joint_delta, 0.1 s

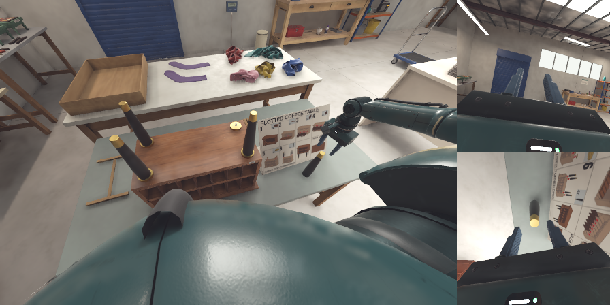R joints 58 79 -82 78 89 -66 -105, 388 -554 229, -1 0 -100, 97 24 -1, 52. L joints 75 68 -54 128 -9 -50 85, 521 260 782, 89 -9 46, -10 -100 0, 42. Torso joints 487. Base. Head -17 52. Camera 101 -22 747, 59 -18 -79, -29 -96 0

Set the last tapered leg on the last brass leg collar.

R495495499492500506498500 B500500500 E500500
